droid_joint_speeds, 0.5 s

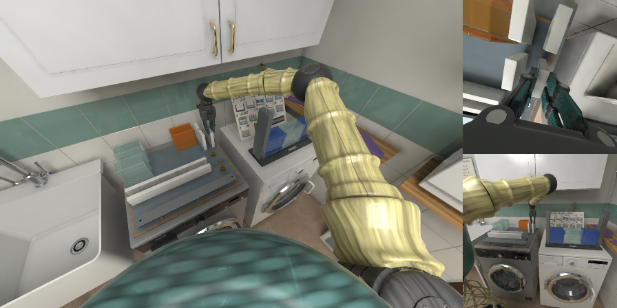R joints 102 15 62 74 -71 -70 31, 876 16 996, 0 1 -100, 37 -93 -1, 19. Torso joints 746. Base. Head -8 48. Camera 128 -11 1593, 66 -9 -75, -14 -99 0

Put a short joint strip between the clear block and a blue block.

[0.13, 0.15, 0.01, 0.24, 0.01, -0.04, 0.08, 0.90, 0.001, 0.000, 0.000, 0.000, 0.00, 0.00]
